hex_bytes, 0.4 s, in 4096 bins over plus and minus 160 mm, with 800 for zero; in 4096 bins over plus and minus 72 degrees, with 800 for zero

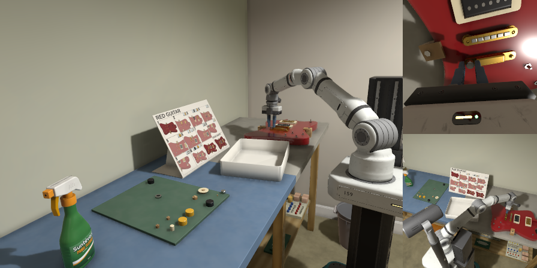R 415 423 1662, 0 100 0, 80 0 -61, 21. Base. Camera 501, -1 26 96, 100 5 0

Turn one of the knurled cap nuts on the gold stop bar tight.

7FF8047FE7FC7FB3F0CFF800800800
